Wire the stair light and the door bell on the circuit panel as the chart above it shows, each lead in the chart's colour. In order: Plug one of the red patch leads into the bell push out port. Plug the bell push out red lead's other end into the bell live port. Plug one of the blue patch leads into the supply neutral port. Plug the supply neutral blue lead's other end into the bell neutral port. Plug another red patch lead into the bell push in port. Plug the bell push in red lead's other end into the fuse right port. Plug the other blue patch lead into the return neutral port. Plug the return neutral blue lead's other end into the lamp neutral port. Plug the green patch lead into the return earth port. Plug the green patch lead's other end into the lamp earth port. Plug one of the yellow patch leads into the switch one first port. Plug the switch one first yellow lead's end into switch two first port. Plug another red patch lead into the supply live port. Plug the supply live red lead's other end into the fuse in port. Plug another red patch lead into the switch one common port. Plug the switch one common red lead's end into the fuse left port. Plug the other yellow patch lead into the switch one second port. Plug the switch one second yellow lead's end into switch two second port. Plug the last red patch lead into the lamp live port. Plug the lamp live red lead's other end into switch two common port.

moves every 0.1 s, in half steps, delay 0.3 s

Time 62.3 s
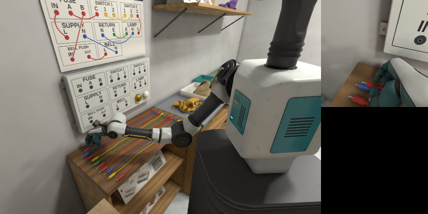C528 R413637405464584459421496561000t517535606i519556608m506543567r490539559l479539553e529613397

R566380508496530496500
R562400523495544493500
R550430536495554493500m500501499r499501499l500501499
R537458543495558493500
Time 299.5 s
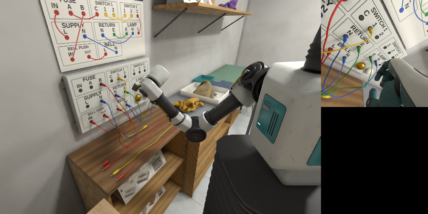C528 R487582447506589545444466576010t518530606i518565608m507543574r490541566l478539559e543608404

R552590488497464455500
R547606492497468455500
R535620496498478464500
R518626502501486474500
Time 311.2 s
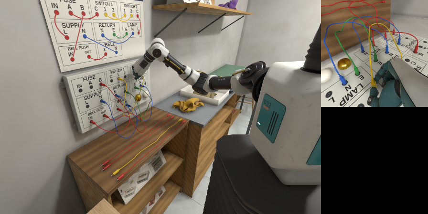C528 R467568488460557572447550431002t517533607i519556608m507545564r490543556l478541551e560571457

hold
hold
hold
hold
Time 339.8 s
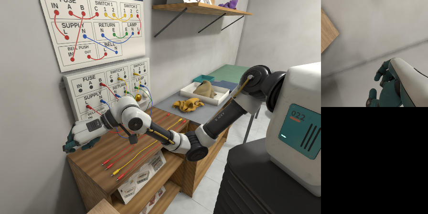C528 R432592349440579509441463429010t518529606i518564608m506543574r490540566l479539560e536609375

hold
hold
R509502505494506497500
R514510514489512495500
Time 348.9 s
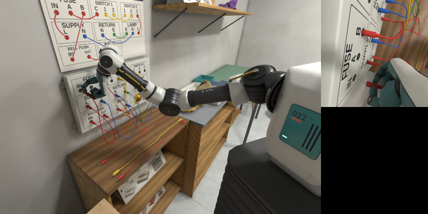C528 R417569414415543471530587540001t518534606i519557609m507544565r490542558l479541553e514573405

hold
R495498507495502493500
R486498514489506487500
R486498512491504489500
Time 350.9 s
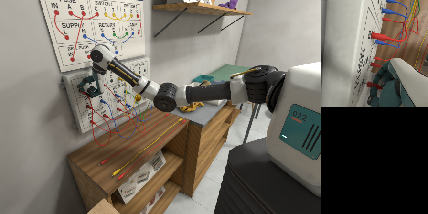C528 R413569418417547471537586535001t517534606i518556608m507544565r490542558l478541553e509565400

hold
hold
hold
R502494502t502509496i502492495
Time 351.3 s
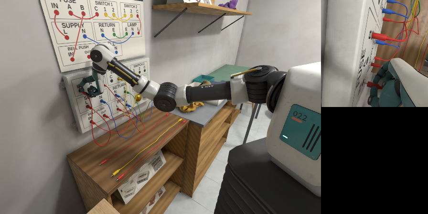C528 R412569418417547470537586535002t517534606i518556608m507545563r490543556l478542551e509565400

Rt503514493i503487492m500500501l501500501
R500494504500502498500t503518489i504483488l501500500
R497494506t503518489
R495496507t503519489i504482488m500500499
R495496507
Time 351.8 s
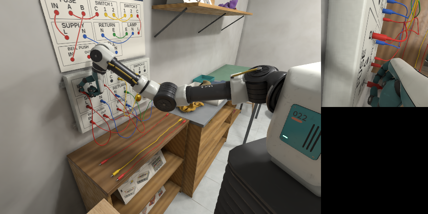C528 R412569418417547471537586535001t517535606i518556608m507545563r490543556l478542551e509564400

R495496507
R493496509500500502500
R493496509
R493496511
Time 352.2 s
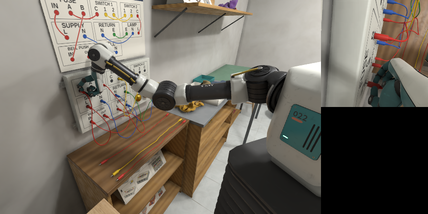C528 R411569419417548471538586534000t516535606i518556608m507545563r490543556l478542551e508563399

R493498509
hold
hold
Rt506518490i504482487
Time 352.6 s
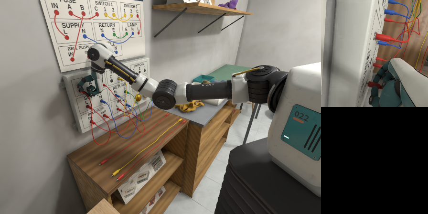C528 R411569419417547471537586534000t515536605i518557609m507545563r490543556l478542551e508561399

hold
hold
hold
hold
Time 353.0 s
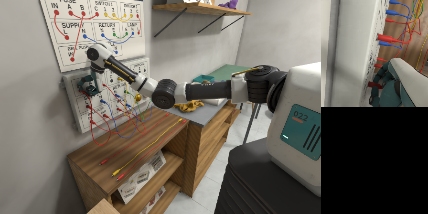C528 R410569420417547471537586534000t515536606i518557609m507545563r490543556l478542551e507561398

R504494498t505515492i503484489
R507494493t502507497i501493496
R507494493t500499500i500501500
R509492495t499497500i499503500
R521488496t499495500i500505500
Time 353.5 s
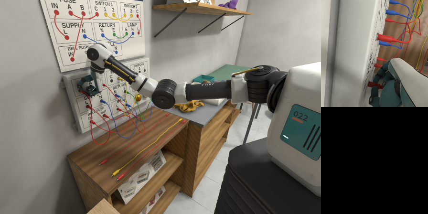C528 R410569420417547471537586534000t516536606i519557609m507545563r490543556l478542551e507561399

R536482498t500493500i499508499m500499504r500499502l500499501
R560476501504494500500t501497500m500499506r500497504l500498505
R579474499512486503500i499503499m500500506r500498506l500499504
R587490482523474507500m500500506r500499504l500499503
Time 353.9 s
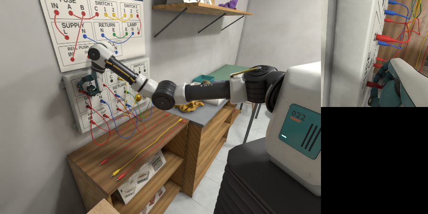C528 R411568419417547471537586534005t516533606i518560609m507545563r490543556l478542551e508563400

R583510460533462508500t501500500i500499500m500500505l500500502
R571532442539454507500m499499504r500500502
R560544439542452505500r500500502l500500502
R551552440542452505500r500500502
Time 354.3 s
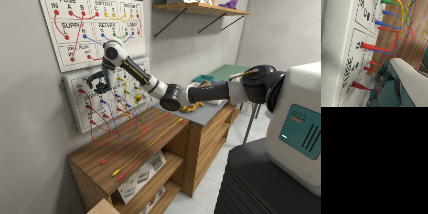C528 R425565418418548468532584544010t516530606i517565608m507544570r490540562l478540555e518572413

R547558443542452505500m500500501r500500502l500500502
R545564445540452505500r500500502l501500501
R543568447538452504500l501500501
R542572449537452506500
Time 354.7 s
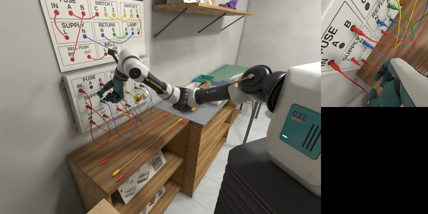C528 R439575405429556457506565576010t517529606i518565608m506543573r490540564l478540558e534582426

R542574449537452506500l500499501
R542578451537452508500
R544580453537452508500
R544584455535450508500
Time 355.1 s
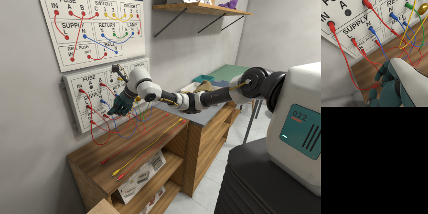C528 R448590395442566453476542588010t517529606i518565608m506543574r490540566l479540559e546590428

R544588455535450508500
R543600457535450508500
R543608459533452508500
R531610463527462507500
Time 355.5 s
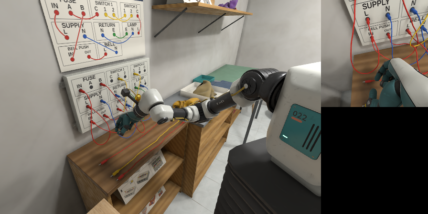C528 R457608386455576453445517581010t517529606i518565608m506543574r490540566l478539560e560603423

R518608470520474504500
R505592478510486503500
R498570486
R497540492500500500500
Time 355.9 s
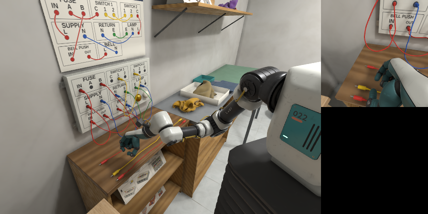C528 R464627379464583458424500565010t517529606i518565608m506543574r490540566l478539560e572613414

hold
hold
hold
R491510489500502500500
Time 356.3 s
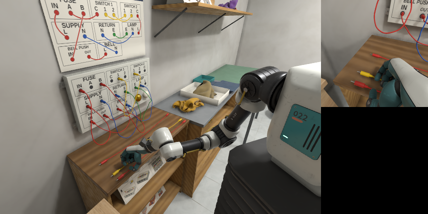C528 R465643376465584459420496560010t517529606i518565608m506543574r490540566l478539560e578618404

R482522478
R479526469
R481522470
R485516474
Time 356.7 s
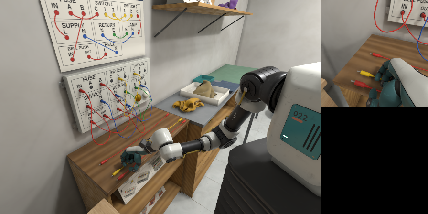C528 R463645375465584459420496560010t517529606i518565608m506543574r490540566l478539560e577620399

R488508480
R491500487
hold
hold
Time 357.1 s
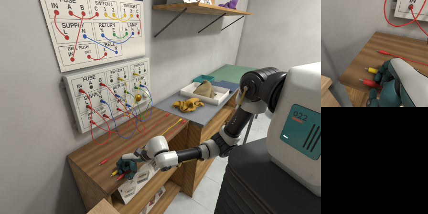C528 R460649370465584459420496560010t517529606i518565608m506543574r490540566l478539560e575622392

hold
hold
R502498498
R502500500
hold
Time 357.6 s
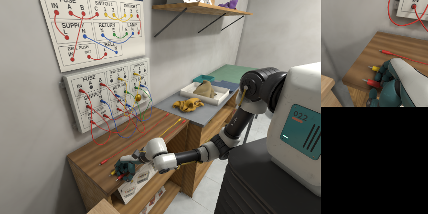C528 R459649368465584459420496560010t517529606i518565608m506543574r490540566l478539560e574622390

hold
hold
hold
hold
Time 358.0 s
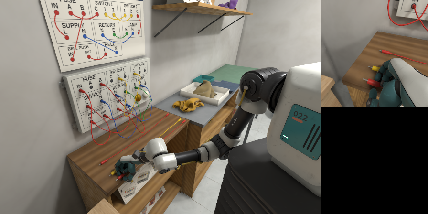C528 R459650369465584459420496560010t517529606i518565608m506543574r490540566l478539560e574622390

Rm500501501
hold
hold
hold
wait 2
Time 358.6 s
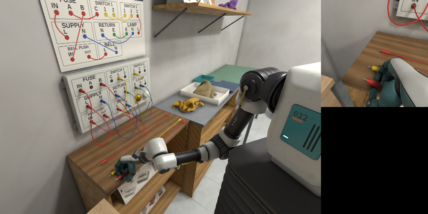C528 R459650369465584459420496560010t517529606i518565608m506544574r490540566l478539560e574622390

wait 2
Rt500505500i500495500
hold
Rt500500501
Rt500500499i500499500
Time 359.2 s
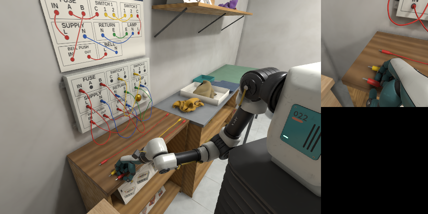C528 R459650369465584459420496560010t517529606i518564608m506544574r490540566l478539560e574622390

Rt500502499i500498499m500500499r500500499l501500499
Rt501505497i501497498m500500497r500500497l501500497
R500494498t501507497i501495497
R498478498i501496498m500500497r500500497l501500497
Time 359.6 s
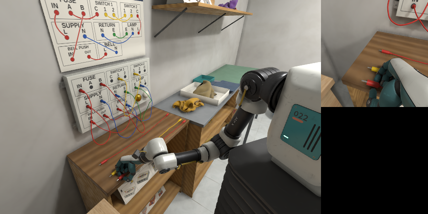C528 R459650369465584459420496560008t517530607i518560608m506544574r490540566l479539560e574622391

R498452498t500507497i500496499m500500497r500500497l501500497
R500424500m500500497r500500497
R504404502m500500497r500500497l500500498
R507382507t501505499i501495499m500500497r500500497l500500498
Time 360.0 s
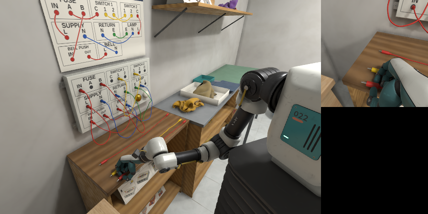C528 R459646369465584459421496561002t518534605i519557606m506544570r490540562l479539556e573622391

R510368515500502500500m500500497
R509362525504510502500t500506498m500500497r500501498l500501498
R505364539505518505500i501494497m500500497
R498368552509526507500
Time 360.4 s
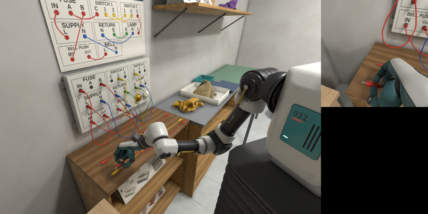C528 R460628370465584459421496561001t518535606i519557607m506544567r491540559l479539553e569620395

R492376564511534509500t501507497m500501498r499501499l500501499
R489384575512544514500
R486394585514550514500
R483404595514556514500r500501499l500501499
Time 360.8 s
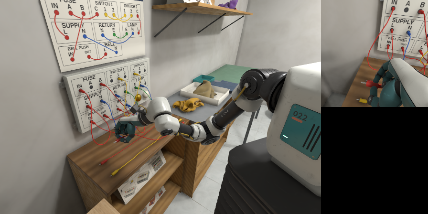C528 R460601379456584469430490571001t517535606i519557607m506544564r491541557l479540552e558614404

R482412599514558516500
R482420601514558516500
R482428601512560514500
R484438599511560509500
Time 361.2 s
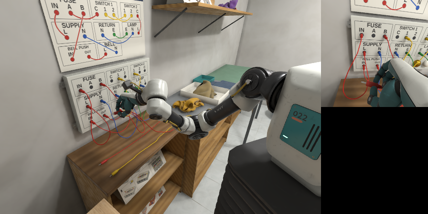C528 R456581398442581494460478589001t518535606i519557607m506545563r490542556l478541551e544607405

R484446599511562509500
R486458599507562505500
R489474595502562502500
R489492589496560498500
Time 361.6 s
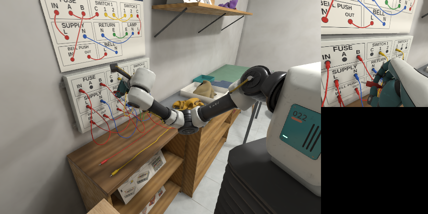C528 R453567420439576524500469595001t518535606i519557607m506545563r490542556l478542550e533599405

R490506581491556493500
R486516571485550490500
R479518560485540490500
R471516545489526493500
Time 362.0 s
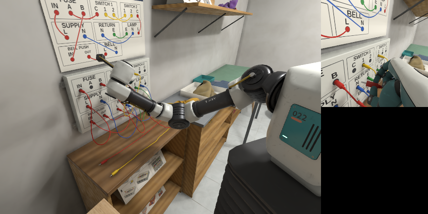C528 R450564442458577548542470586001t518535606i519557607m506545563r490542556l478542550e521587402

R468510532495514495500
R480504516498506498500
hold
R502496498500500500500
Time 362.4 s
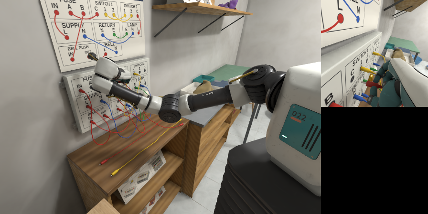C528 R445569452473583548558474577001t518535606i519557607m506545563r490542556l478542550e512575397

hold
hold
hold
hold
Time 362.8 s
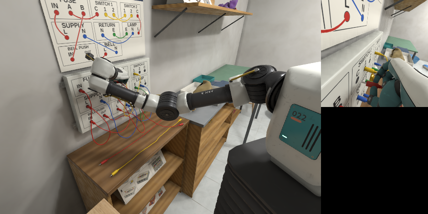C528 R444569453474583548559474577001t518535606i519557607m506545563r490542556l478542550e511574397

hold
hold
hold
hold
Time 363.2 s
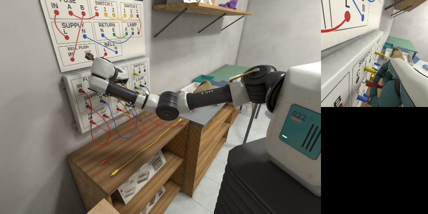C528 R444569453474583548559474577001t518535606i519557607m506545563r490542556l478542550e511574397

hold
R502498500502508502500
R500500500504516504500
R498498502502514502500
R496496504
R498496504
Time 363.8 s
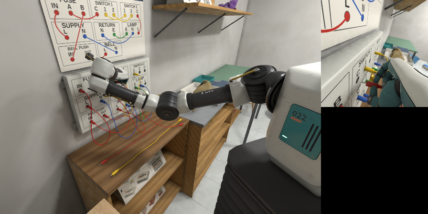C528 R444569453474583549560474576001t518535606i519557607m506545563r490542556l478542550e511573396

R498496504
R498494504
R498494504
R498496502
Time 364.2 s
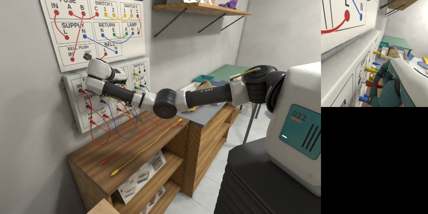C528 R442570454477583551565474572001t518535606i519557607m506545563r490542556l478542550e509570394

hold
R500496500
R502496500500500502500
hold
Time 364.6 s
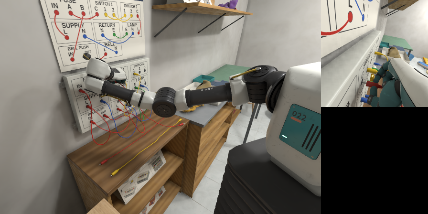C528 R441569455477583551565474572001t518535606i519557607m506545563r490542556l478542550e508568394

hold
hold
R500496500502498502500t501511494i502490495m500500501r500501501l500500501
R498496502502496502500t502517490i503485491
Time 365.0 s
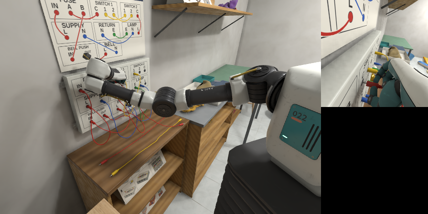C528 R441570455476583551565474572001t518535606i519557607m506545563r490542556l478542550e508568394

R498498504t502518489i503484490r500501500
R495498505i503483489
R495498505t503518489m500500499
R495496505
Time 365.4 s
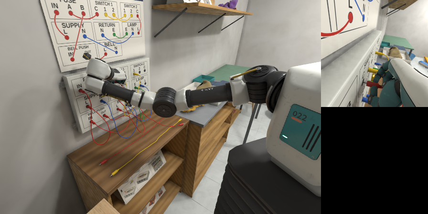C528 R441569455475582551565475572000t517535606i519557608m506545563r490543557l478542551e508568394

R495496505
R493496507
R493498507
R491498507
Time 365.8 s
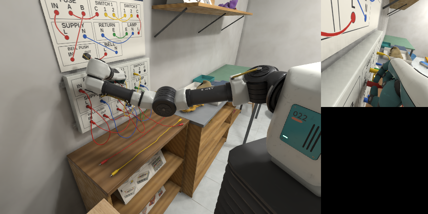C528 R440569456475582551564475572000t517536606i519557608m506545563r490543556l478542551e507566394

hold
hold
hold
hold
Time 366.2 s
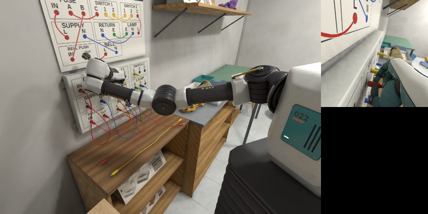C528 R439569456475582551564474572000t515536605i519557608m506545563r490543556l478542551e507565393

hold
hold
hold
Rt505516491
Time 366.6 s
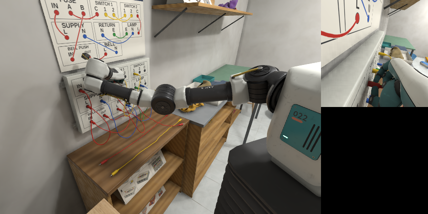C528 R438570457474582551564475572000t516536605i519557608m506545563r490543556l478542551e507565393

R504494496t503508496i502491495
R509492493t500499500i500499500
Rt499497500i499502500
R507492493t499496500i499505500
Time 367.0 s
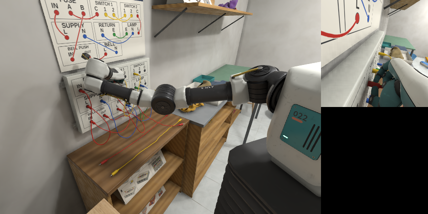C528 R438570457474582551564475572000t516536605i519557608m506545563r490543556l478542551e507565393

R514484486t500494500i499507499m500499503r500499502l500499502
R519472478t501496500i499506499m500499506r500497504l501498503
R522448466504494498500i499503500m500500507r500498506l501497504
R523430456507488495500t501500500m500500506r500499505l501499505
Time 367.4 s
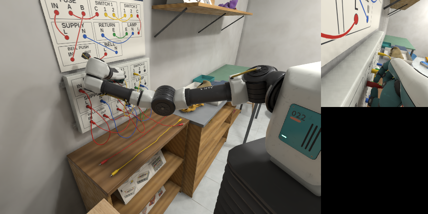C528 R439569456474582551564475572006t516532606i518561608m506545563r490543556l478542551e507566393

R518440452512474487500t501500501m500500506r500500504
R509464455517460478500l500500503
R506490463517454472500m500500502r500500502
R508504469517454472500i500499500m500500501r500500502l500500502
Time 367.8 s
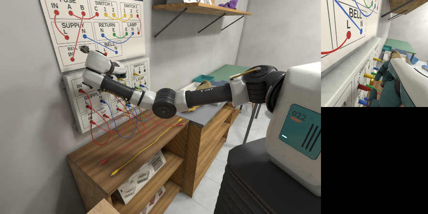C528 R442559449473581552559471575011t517529606i517565608m506544570r490541563l479539557e508569393

R507510475515460476500
R507508479511468479500
R506502485506482487500
hold
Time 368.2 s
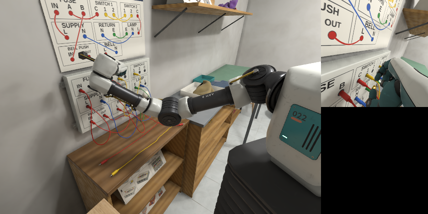C528 R443558441472580553523452585010t517529607i517565608m506544574r490541566l478539560e514581395

hold
hold
hold
B500500491
